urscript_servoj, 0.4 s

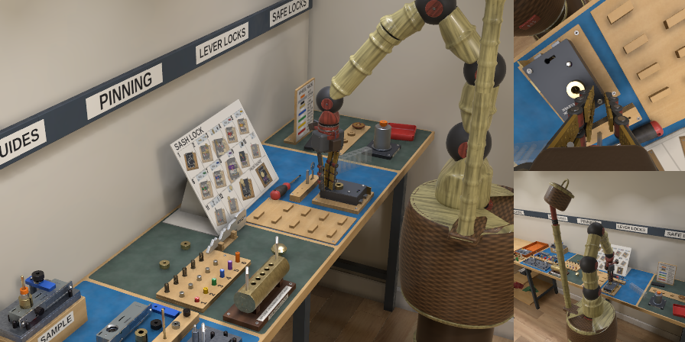R joints -12 -5 35 113 0 37 -140, 438 88 66, 0 0 -100, 48 88 0, 17. Torso joints 174. Base. Camera -401 2091 1137, 43 -79 -43, -88 -48 0
servoj([-0.2078, -0.0790, 0.6104, 1.9644, 0.0062, 0.6388, -2.4412])
rq_move(221)
set_torso([0.174])
set_base([0.000, 0.000, 0.0000])

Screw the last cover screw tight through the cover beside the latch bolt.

servoj([-0.2065, -0.0748, 0.6116, 1.9612, 0.0080, 0.6359, -2.4438])
rq_move(255)
set_base([0.000, 0.000, 0.0001])
